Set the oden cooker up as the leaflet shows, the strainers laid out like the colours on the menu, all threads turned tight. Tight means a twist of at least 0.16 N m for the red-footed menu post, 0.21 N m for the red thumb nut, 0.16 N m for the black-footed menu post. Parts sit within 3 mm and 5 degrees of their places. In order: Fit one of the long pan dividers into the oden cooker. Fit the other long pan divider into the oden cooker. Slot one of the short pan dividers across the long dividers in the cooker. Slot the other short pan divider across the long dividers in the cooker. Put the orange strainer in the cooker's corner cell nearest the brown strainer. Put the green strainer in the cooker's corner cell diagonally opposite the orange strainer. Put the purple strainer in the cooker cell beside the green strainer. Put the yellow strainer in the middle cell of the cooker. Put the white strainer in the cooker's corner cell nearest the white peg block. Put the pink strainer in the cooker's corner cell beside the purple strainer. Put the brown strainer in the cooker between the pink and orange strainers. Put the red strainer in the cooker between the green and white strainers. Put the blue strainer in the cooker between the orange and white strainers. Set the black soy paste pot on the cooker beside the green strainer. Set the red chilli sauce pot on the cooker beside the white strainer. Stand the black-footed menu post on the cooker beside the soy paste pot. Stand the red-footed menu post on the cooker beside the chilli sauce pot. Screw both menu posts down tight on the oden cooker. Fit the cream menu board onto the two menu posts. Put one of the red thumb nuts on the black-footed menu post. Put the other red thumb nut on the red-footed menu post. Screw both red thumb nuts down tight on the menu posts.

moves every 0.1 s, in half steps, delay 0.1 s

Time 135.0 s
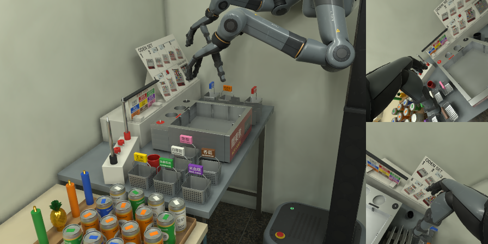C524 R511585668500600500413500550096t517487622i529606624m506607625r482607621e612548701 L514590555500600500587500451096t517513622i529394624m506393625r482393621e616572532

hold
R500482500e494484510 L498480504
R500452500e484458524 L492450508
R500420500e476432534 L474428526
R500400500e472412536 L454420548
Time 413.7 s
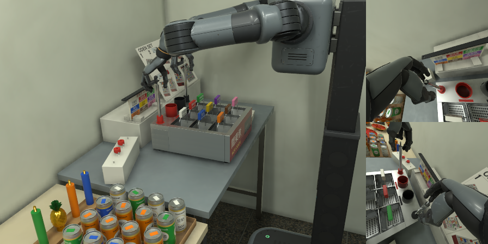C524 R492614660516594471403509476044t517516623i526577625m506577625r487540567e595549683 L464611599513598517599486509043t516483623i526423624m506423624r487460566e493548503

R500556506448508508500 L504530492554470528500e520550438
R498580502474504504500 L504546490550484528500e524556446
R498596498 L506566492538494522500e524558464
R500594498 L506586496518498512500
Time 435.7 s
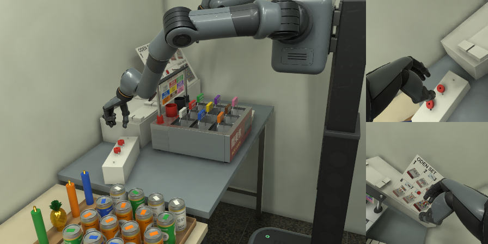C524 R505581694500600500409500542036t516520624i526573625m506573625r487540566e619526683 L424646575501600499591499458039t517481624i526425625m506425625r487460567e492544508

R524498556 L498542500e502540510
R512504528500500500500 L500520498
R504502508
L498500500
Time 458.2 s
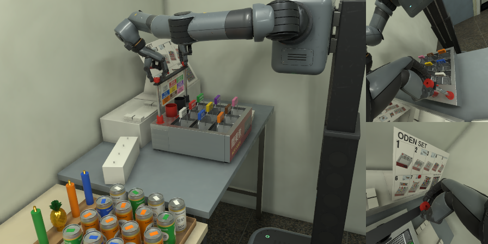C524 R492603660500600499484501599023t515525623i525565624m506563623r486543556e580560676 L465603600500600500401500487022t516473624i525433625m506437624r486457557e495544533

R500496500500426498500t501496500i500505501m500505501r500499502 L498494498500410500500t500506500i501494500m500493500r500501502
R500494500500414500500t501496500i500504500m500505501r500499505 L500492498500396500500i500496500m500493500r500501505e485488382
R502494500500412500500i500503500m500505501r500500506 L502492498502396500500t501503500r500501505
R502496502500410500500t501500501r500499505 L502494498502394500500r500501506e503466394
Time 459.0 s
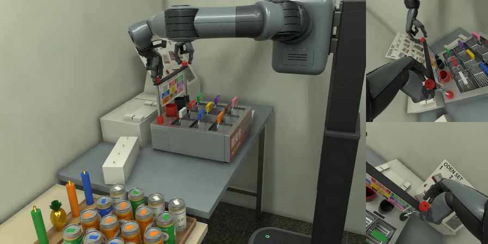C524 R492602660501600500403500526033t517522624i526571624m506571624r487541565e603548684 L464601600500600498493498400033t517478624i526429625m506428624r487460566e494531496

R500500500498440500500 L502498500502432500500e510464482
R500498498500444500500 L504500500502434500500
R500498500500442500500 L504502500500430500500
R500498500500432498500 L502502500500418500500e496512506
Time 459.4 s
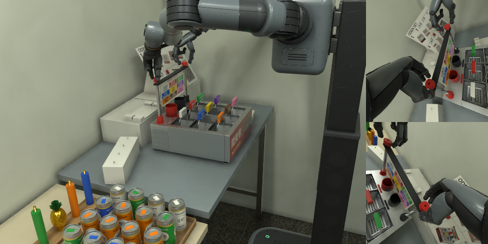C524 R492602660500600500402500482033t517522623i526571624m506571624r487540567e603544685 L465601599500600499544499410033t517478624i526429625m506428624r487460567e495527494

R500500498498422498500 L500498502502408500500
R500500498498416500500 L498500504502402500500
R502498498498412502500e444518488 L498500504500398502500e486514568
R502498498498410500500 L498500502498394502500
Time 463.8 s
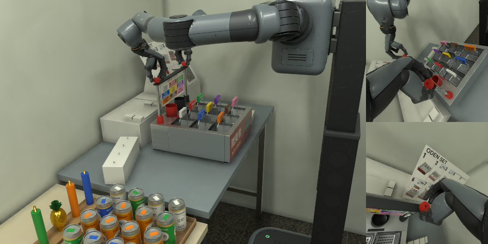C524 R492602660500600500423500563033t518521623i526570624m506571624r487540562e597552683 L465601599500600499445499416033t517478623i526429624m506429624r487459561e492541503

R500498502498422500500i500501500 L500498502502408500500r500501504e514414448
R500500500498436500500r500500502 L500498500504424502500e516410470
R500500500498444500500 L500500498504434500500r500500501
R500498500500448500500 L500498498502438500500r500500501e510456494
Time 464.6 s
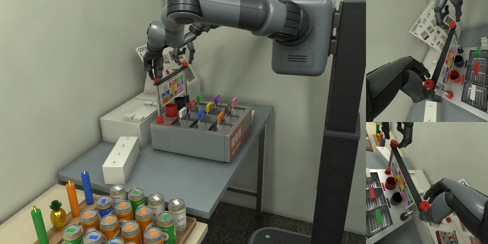C524 R493602660500600500404500474033t517522624i526572624m506571624r487540566e603541685 L465600599500600499552499415033t517478624i526428624m506429625r487460567e496523495

R502502500500430500500 L500504502500416500500e490514528
R502500500500418500500 L498500502500404500500
R500500498498408500500 L498500504500394500500
R500500498498402500500 L498502502500386500500e491508594
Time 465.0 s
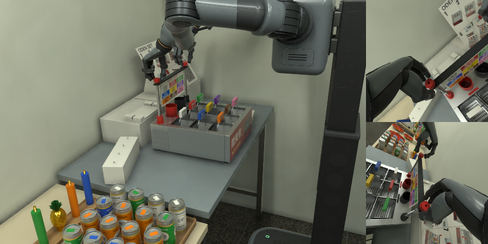C524 R493602660500600501431501427033t517522624i526572624m506571624r487540566e594545683 L465601599500600500594500465033t517478624i526428624m506429625r487460567e493527505

R500502500498400500500 L498502500498384500500
R502504500500400498500t500504499i500499500m500498500 L498504500498382500500t500498500i500501500m500502500
R502504498500400498500t500509499i499493500m500492500 L500504500498382500500t500492500i499507500m500508500e509528602
R500502498500406500500t500512500i499489500m500488500 L502504498498388500500t500488500i499511500m500512500
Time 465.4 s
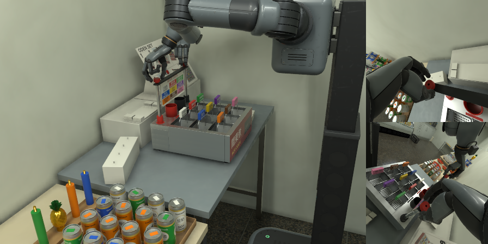C524 R493603660499600500499500400030t517524624i526571624m506570624r487540566e575550676 L464601600500600501587500550031t517477624i526429624m506430625r487460567e493531526

R502502500502438500500t500504500i499490500m500495500 L504500498498426500500t500499500i499508500m500504500
R502500498502478498500t500497500i500498500m500500499 Lt501493498i500499500m500500499r500500499
Rt500512496i500497498m500495497r500500499 Lt503481494i500502498m500505496r500500497
Rt502526491i499491496m500489495r500500497 Lt503472489i499508496m500510494
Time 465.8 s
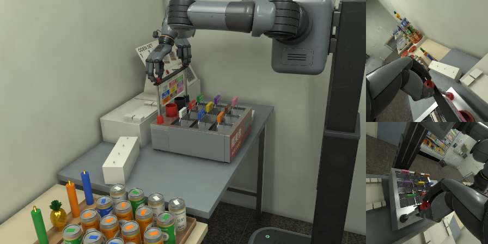C524 R493603660499600499535499406022t517525624i525564625m506564624r487540566e568550671 L464602600500600500558500582021t517473624i525435625m506436624r487460566e495534533

R500500500502504500500t503531489i499489496m500487495 L498500498500504500500t503470488i499512496m500511495r500500497
R500500498502538500500t504532488i499488496m500485494r500500497 L498500496500544500500t503472489i499512496r500500497
R500500496502576498500i499487496r500500497e566496542 L498498496500590498500t504471488i499515495m500514494r500500497e486470434
R500500496502594498500t504532487i499486495m500484493r500500497 L498500496500612498500r500500497
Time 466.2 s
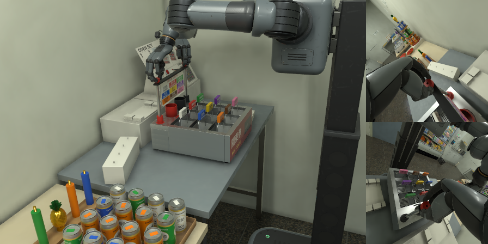C524 R493603660500600500515500401018t517529623i525563624m506563624r487540563e575550676 L465602600500600500575500566018t516470623i525435624m506436623r487460562e494531527

R500502498502598500500r500500497 L498500498502616500500r500500497e493472402
R498502498502600500500 L500500498502618498500
R498502500500598500500r500501497 L500500498500620498500r500499498
R498504502500594500500 L502500498500614500500e511486410
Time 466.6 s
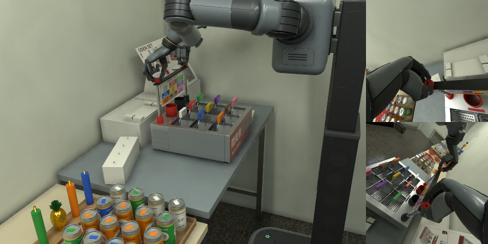C524 R493603659501600501445501416018t516529623i525562624m506563624r487540559e593547683 L465602600500600500599500486017t517470623i525435624m506437623r487460559e493527506

R498504502502590500500 L502500498502608500500
R498504502502578500500r500501499 L502500500502594498500m500514494r500499499
R498504504500564502500 L502500498502578498500e512470476
R498504504500558502500 L502500498502570498500
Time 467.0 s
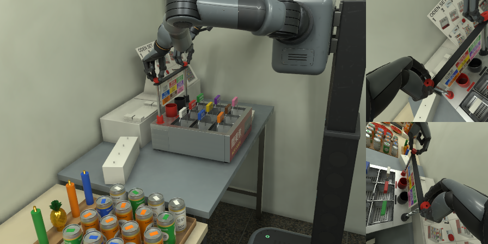C524 R492603659500600500407500464017t516529623i525562624m506563624r487542557e603542685 L465602600500600499563500423017t517470623i525435624m506436623r487458557e495523496

R498504504502556500500e512528500 L502500500500566500500
R498504504502552498500 L500498500500562500500
R498504506502550500500 L500498500500558500500e494516506
R498504506502550500500 L502500500500558500500e488558492
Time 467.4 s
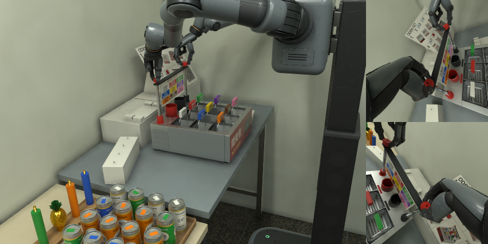C524 R492603659500600499400500503017t517529623i525562624m506563624r487542557e604547685 L465602600499600499520500402017t517469623i525435624m506436624r487458557e496520498

R498504506502552498500 L502500500500560498500t502474490i499515495m500513495r500499499e486576498
R498504506502562498500 L504500500498574498500m500514494e486596514
R500504508502578498500 L504500500498592498500t503472489i499516495m500515494e486596540
R500504508502588498500 L502502498500604498500
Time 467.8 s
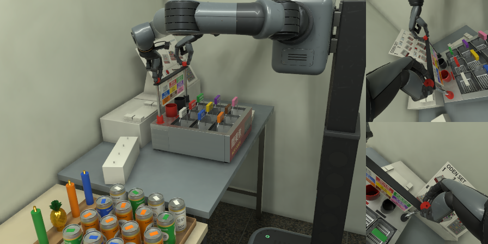C524 R492603659500600499411500545017t517529623i525562624m506563624r487542557e598552683 L465602599499600500468500405018t515470623i525435624m506436624r486457556e493540501

R500504508502594498500t504531488i499488496m500485494r500501500 L502502498498612500500t505473490i499514495m500514494
R502504508502598498500t502516495i500494498m500493497 L504500498498616500500t503486496i499507498m500507497e503512626
R502504508502600498500t500500499i500501500m500501500r500499500 L504500498496618500500t501500500i500499500m500501500
R504502506504574498500t500499500r500499500 L504500498496586502500t501500500i500498500m500499500
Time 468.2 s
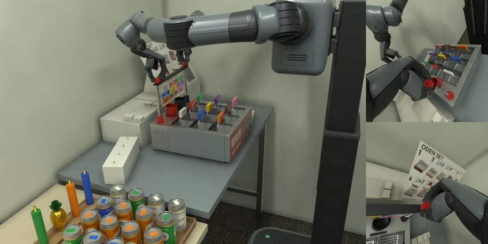C524 R492603660499600499461501592019t517527624i525562624m506563624r486543557e583560677 L465602599500600502408501460018t514471623i525436624m506436624r486457556e493545527

R504502502502536498500i500503500m500502500 L504500498496538502500t501500499i500497500m500498500
R504500500502484498500t501501500i500503500m500503500 L502498498498478502500t501500499i500497500m500497500
R502496500502436498500t501500499i500504500m500504500 L500496500498424502500t501500499i500496500m500496500e485492410
R502494500500408498500t501496500i501506501m500506501r500499504 L500494500498392502500t502503500i500496500m500495500r500502504
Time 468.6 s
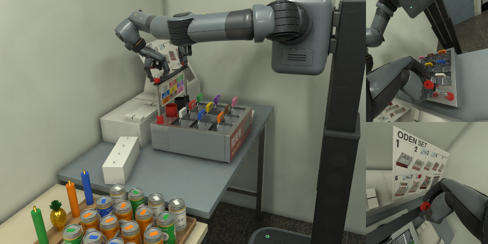C524 R492603660499600500471500596025t517524624i525565624m506565624r487542557e584559678 L465602599500600500404501471025t514475623i525433624m506433624r486457556e493544523

R502494500500402498500t500496500r500499505 L500492500500382502500t502504501i500497501m500496501r500501505e493480372
R502494500500406500500m500503500r500499505 L500494500502386500500r500501505e503470382
R502496500498412500500t499500500r500499506e564464520 L500496502502394500500t501501501r500501506
R500498500498420500500t500501500i500501500m500501500 L498496502502404500500r500501505e514432438
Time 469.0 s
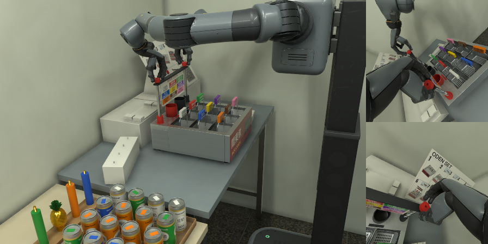C524 R492602659501600500416500554034t517520624i526571625m506571624r487541562e599552684 L465601599500600499457499410033t516479623i526429625m506429625r487459561e493538500

R500498502500430500500r500500503 L498498502502416502500i500499500r500501504e514414468
R500500502500440500500t500501500 L498498500502428502500
R500498502498444500500 L500498500502434500500
R500500500498444500500 L502500500502436500500
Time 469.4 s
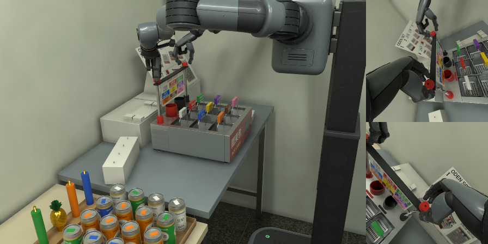C524 R492602660501600500400501506033t517522624i526571625m506571625r487540566e604547685 L465601599500600499517499401033t517478624i526428625m506429625r487460566e495525495

R500500500498442500500e500472502 L502500500502434500500
R500500498498442500500 L502500502502430500500e498508500
R500498500500436500500 L500500502500424500500
R502498500500424500500 L500500502500410500500
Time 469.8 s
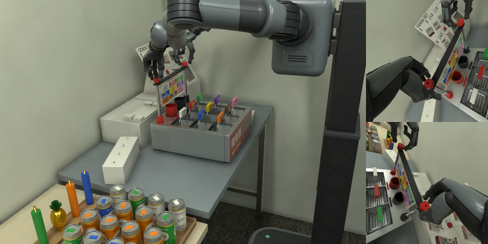C524 R492602659500600500407500463033t517522624i526571625m506571625r487540566e601542685 L465600599500600499564499423033t517478624i526428625m506429625r487460566e495526496

R504502498498414500500 L498504502500398500500
R500498498498406500500 L498500504500390502500e486510578
R500500500498402500500 L498502500498384502500
R500502500498400500500 L498504500498382500500e497514602
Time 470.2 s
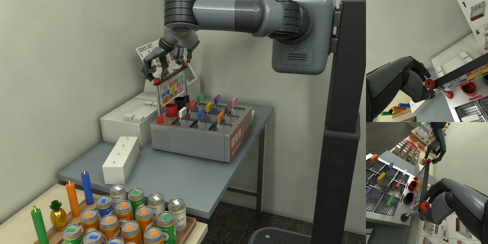C524 R493602660500600500449500414033t517522624i526571625m506571625r487540566e589548682 L465601600500600500600500490033t517478624i526428625m506429625r487460566e492530510

R502506500500400500500t500504500i500497500m500497500 L500506500500382500500t500496500i500504500m500504500
R502504500500400500500t500509500i499491500m500491500 L500502500498384500500t500490500i499509500m500509500e511524598
R502502498502410498500t500512500i499488500m500488500 L502504496498394498500t500493500i499507500m500506500e517506590
R500500498502448498500t501508498i500497499m500497499 L502500498498438500500t501491498i500502499m500502499r500500499
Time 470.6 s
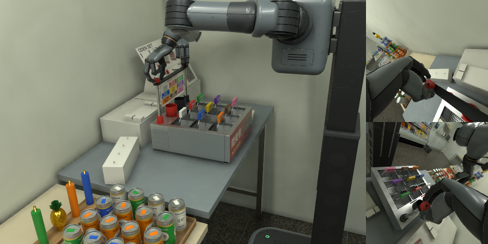C524 R493603660499600499520499402022t517527624i525566625m506566625r487540566e570550673 L464602600500600501571500570024t516475624i525434625m506435625r487460566e494533531

R500500498502482498500t502519493i500494497m500495496r500500497 L502500498498478500500t503480493i500505497m500505496r500500497
Rt503530487i499489495m500489493 Lt504470488i499511495m500510494
Rt503530488i499487495m500487494r500500497 Lt504471488i499513495m500510495r500500497
R502498496502510498500t503530488i499486495m500486494r500500497 L498496494500512498500t504470488i499516495m500512495r500500497
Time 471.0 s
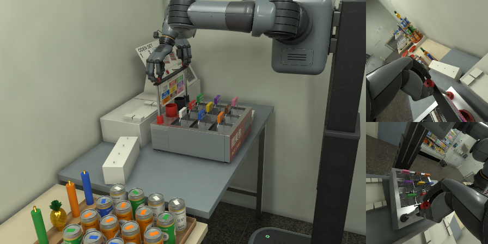C524 R493603660499600499535499406018t518530623i525564624m506565623r487540564e568550671 L465602600500600500557501582018t516470623i525435623m506437623r487460564e495533534

R502498496502546498500r500500497 L498498494500554498500r500500497e492478458
R502498496502580500500t503530488r500500497 L496498494502596500500r500500497
R502500496502594500500r500500497 L498498496502614500500r500500497e489468408
R500500496502598500500 L498498496500618498500
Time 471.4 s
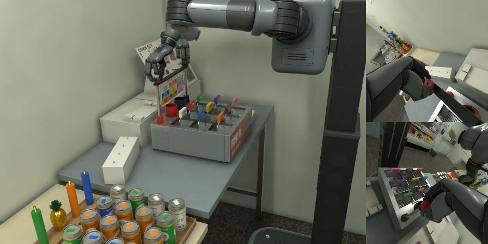C524 R493603660500600500494500400018t516530623i525564624m506565624r487540560e581551678 L465602600500600500589500545018t515470623i525435624m506437623r487460560e493528521

R498500498502600500500e590478533 L498498496500618498500e501482400
R498500498500598500500r500501499 L498500496500618498500m500512495r500499499
R498502500500592500500 L500500496502612500500e512490418
R496502502502588500500 L500500498502604500500
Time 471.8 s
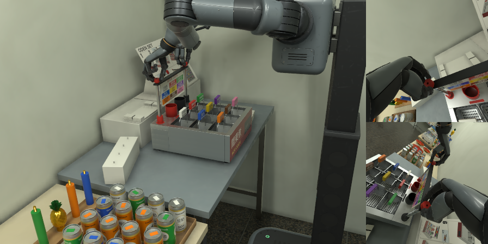C524 R493603660500600500429501430018t516530623i525564624m506565624r487541558e598545684 L465602600500600499592500461017t516470623i525435624m506437623r487459558e494525501

R496502502502576500500r500501499 L498498498502592500500r500499499
R496502502500562502500 L498498498502576498500e510472486
R496502504500556502500e514526500 L498498500500566498500
R498502504500554500500e510546498 L498498500500562500500
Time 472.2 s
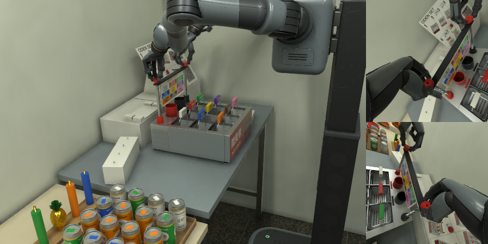C524 R493603659500600500403500475018t516530623i525564624m506565624r487542557e604545685 L465602600500600500551500414017t516469623i525434624m506436623r487458557e496520497

R498502504500552500500 L498498500500558500500
R496502506502550500500 L498498500500556500500e494520502
R496502506502546498500 L498498500500556500500e488558492
R498502506500548498500 L500498500500558500500t504474490m500512495r500499499e486578496
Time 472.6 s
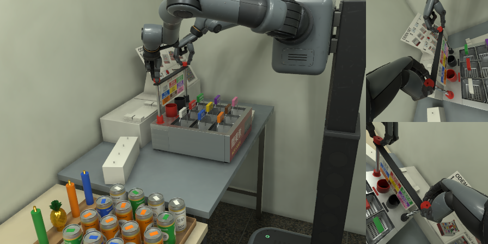C524 R493603659499600500401499513018t516530623i525564624m506564624r487542557e604551684 L465602599499600500509500400017t516469623i525434624m506436623r487458557e495525497

R498502506500562498500 L500500502500572500500t504473489e484596516
R498502506502578498500 L502500502498592500500t504472488m500513494r500499500e486592544
R500502508502590500500 L502500500498604500500t504471488
R500502508502596500500t504529489i499487496m500487495r500501499e428534474 L502500500498612500500t504473490
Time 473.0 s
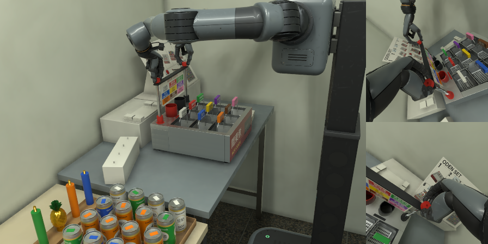C524 R492603659500600500419500558018t516530623i525564624m506564623r487542557e595557682 L465602599499600500451500413017t516470623i525435624m506436623r486457556e492542506

R500502508502600498500t502515496i500494499m500493498e418526468 L502500500498618500500t502486496i499508498m500506498
R502502508502602498500t500501500i500501500m500501500r500499500e414526460 L504500500498618500500t501500500i500499500m500500501
R504502506502574498500t500500499r500499501 L504498498498586500500t501501500m500499500
R504502504500532496500t500500499i500502500m500502500 L504498498496538502500t501500500i500498500m500498500
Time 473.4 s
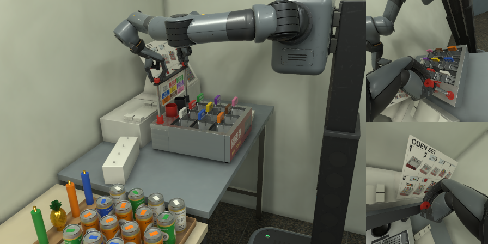C524 R492603659499600500477500597021t516527624i525564624m506565624r487542556e580563675 L465602600501600502402502479021t515473624i525434624m506437624r486457556e495544532

R504500502500484496500t501500499i500503500m500503500 L502498498496480504500t500500499i500497500m500497499
R504498500500436498500t501500500i500504500m500504500 L500496498498424502500t500501499i500496500m500496500
R502496500500408498500t501496500i500505500m500504500r500499504e574464540 L498494498500390502500t501504499i500496500m500495500r500502504e483490372
R502494500500402498500i500503501m500503501r500499505 L500492496500382502500t501505500m500496501r500501505
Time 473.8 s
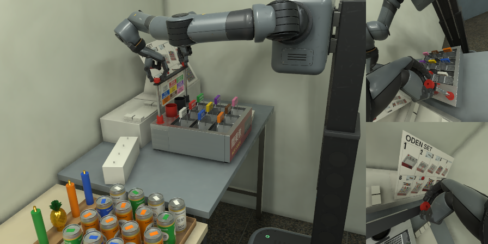C524 R492603660500600500455500589027t517524623i525568624m506568624r487542557e588559680 L465602600500600500412500453027t516475623i526431624m506432623r486457557e492544517

R504496500498406498500t500497500i500502501m500502501r500499505 L500494498500386500500t501503501i500499501r500501505
R504498502498410500500t500499501r500499505e540482510 L500498500502394500500r500501505e509454408
R500500502498418500500t500501500i500501500m500501500r500499504e550466514 L498498500502404500500m500499500r500501505e514424434
R500502502498432500500t500501500r500500503 L498498500502418500500t500499500r500501504e514416466
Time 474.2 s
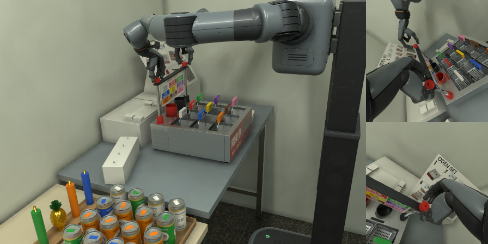C524 R492602659501600500408500540034t517521624i526571625m506571625r487540564e601552684 L465601600500600499475499403033t517479624i526429625m506429624r487459564e494534498

R500500502498442500500 L500498498502430502500
R500500502498446500500 L502500498502436502500
R500498500498446500500 L502500498502438500500
R500500498500444500500e500474502 L502500500502436498500
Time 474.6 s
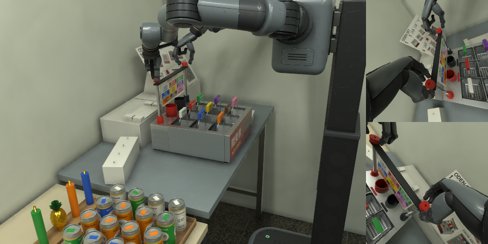C524 R492602660500600500400500497033t517522623i526571625m506571624r487540566e604547685 L465601600500600499527499404033t517478624i526429625m506429624r487460567e496524495

R500500500500442500500 L502500500502432500500
R500498502498438500500 L500500502500426500500e494516512
R502500500498428498500 L500500502500414500500
R502498500500416500500 L498500502500400500500e488508552
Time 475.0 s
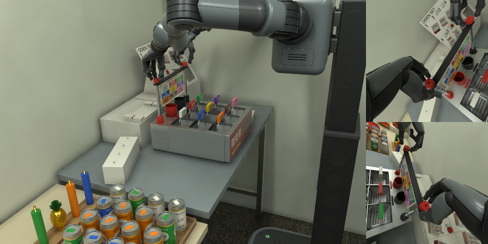C524 R492602660500600500412500453033t517522623i526571625m506572624r487540566e600545684 L465601599501600500573499432033t517478624i526429625m506429624r487460567e494527497

R502500498498408500500 L498502502500392500500
R500500498498404500500 L498500502498386502500
R500502498498400500500 L498502500498382502500e495514604
R500504498500400500500t500502500i500498500m500498500 L500504500498382500500t500498500i500503500m500501501
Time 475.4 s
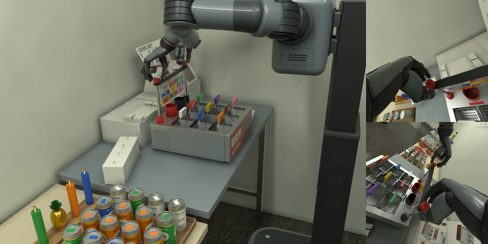C524 R493602660499600500462500407033t517522623i526571625m506572624r487540566e585551680 L464601600500600501600500508033t517478624i526429625m506429624r487460567e492530515

R502506500500402498500t500508500i499492500m500492500 L500504500498384500500t500492500i499509500m500507501
R502504500500404498500t500512500i499488500m500488500e410496451 L502504498498388500500t500488500i499511500m500512500e513520592
R502502500502438498500t500502500i500499500m500499500 L502502498498428498500t500501500i499507500m500506500
R502500498502476498500t501510497i500497498m500498498r500500499 L502500498500472498500i500502499m500506499
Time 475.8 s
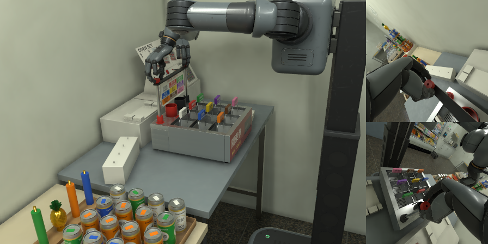C524 R493603660499600499531499405021t517527624i525564625m506564625r487540566e568551672 L464602600499600500562500578021t516474624i525437626m506436625r487460567e495534533

Rt502523492i499491496m500492495r500500497 Lt502486496i499507497m500505497r500500499
Rt503531488i499486495m500487494 L504500498500500500500t503473492i499513495m500510495r500500497
Rt503529488r500500497 Lt504464486i499517493m500514492
R502498496502504500500t503531487i499485495m500486494r500500497 L502498498500506500500t504466487i499518493m500515493r500500497
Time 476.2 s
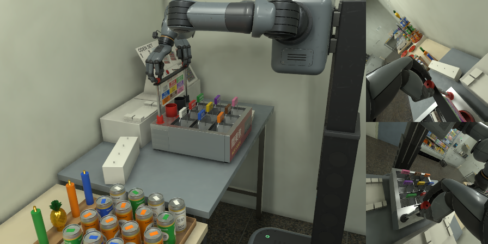C524 R493604660500600499535499406018t517530623i525564624m506564623r487540563e568551671 L464602600500600500557500582018t516473623i525439624m506438624r487460565e495535533

R502498496502538500500 L500498498500544500500r500500497e494482472
R502498496502576500500t503530488r500500497 L502498498500590500500r500500497
R502498496502594500500 L504500498500610500500r500500497
R500500496502598500500r500501497e590492541 L502500498500614498500e493474404
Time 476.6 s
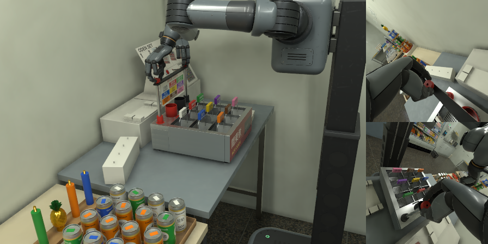C524 R493603660500600500498500400017t516530623i525563624m506564623r487540560e580552678 L464602600500600500587500549017t516472623i525439624m506438624r487460561e493530521

R500500498500600500500 L504500498500618498500r500499497
R500500498500596500500 L504500496502618500500e507482402
R498500500502594500500r500501499 L504500496502614500500
R498502502502588500500 L504500496500604498500r500499499
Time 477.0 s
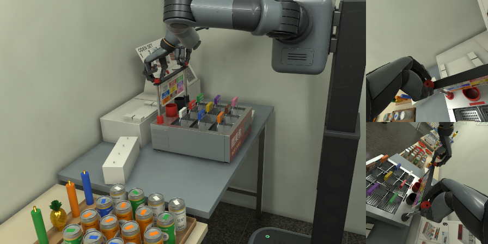C524 R493603660501600501431501427017t516530623i525564624m506564623r487541558e597547684 L464602600500600500593500464017t516472623i525438625m506438624r487459558e494526502

R498502502500580502500 L502500496500592498500
R498502502500566502500 L502500496502578500500e510472480
R498502504500558500500 L502500496502568500500
R498502504500556500500 L500500496500564498500
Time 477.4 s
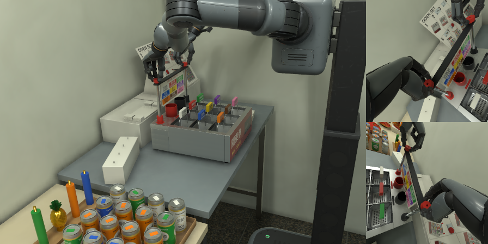C524 R493603659500600500403500474017t516530623i525563624m506564623r487542557e604545685 L465602600499600500552500415017t516471623i525437625m506437625r487458557e496522496

R498502504502552500500 L498498496500560498500
R498502504502550500500 L498498496500556500500e496514504
R498502506502550500500 L500500498500556500500e490556492
R498502506502552498500 L500500498498558500500e488578494
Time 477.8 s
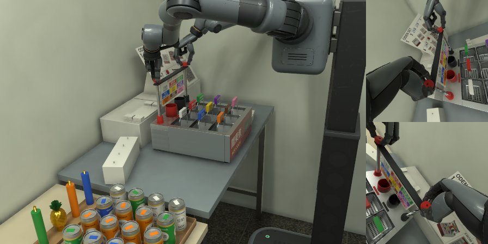C524 R493603659499600499401500512017t517530623i525563624m506564623r487542557e603548685 L465602600499600500509500400017t516471623i525437625m506437625r487458557e495525497

R498502506502564498500 L500500498498574500500e486596514
R500502506502578498500e480516498 L500500496498592498500e486592544
R500502506502588498500e442544482 L500500496498604498500
R500502506502596498500t504529489i499486496m500487495r500501499 L500500496498610498500t505471490r500499499
